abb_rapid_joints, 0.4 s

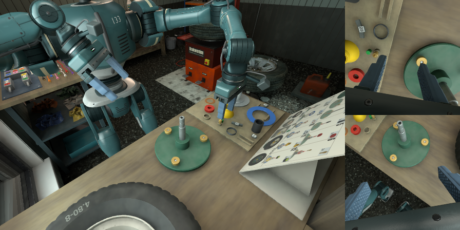R joints 102 45 -76 140 -91 74 -132, 327 -51 291, 33 43 -84, 78 -63 -1, 110. L joints 100 43 -106 88 -82 81 -129, 516 232 154, 0 -1 -100, 14 -99 1, 52. Torso joints 433. Base. Camera 767 -158 526, -63 41 -66, 59 80 -6
T_ROB_R: MoveAbsJ [101.6,45.2,-76.3,139.9,-91.2,74.5,-131.9], vmax, fine, tool0;
T_ROB_R: g_MoveTo 110.0;
T_ROB_L: MoveAbsJ [100.3,42.5,-106.2,87.9,-81.6,81.0,-128.6], vmax, fine, tool0;
T_ROB_L: g_MoveTo 51.8;
Set_torso [433.3];
Set_base [0.0,0.0,0.0];

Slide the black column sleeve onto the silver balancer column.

T_ROB_L: MoveAbsJ [94.6,45.0,-106.2,71.7,-82.6,78.8,-144.9], vmax, fine, tool0;
Set_base [-0.2,0.1,0.0];
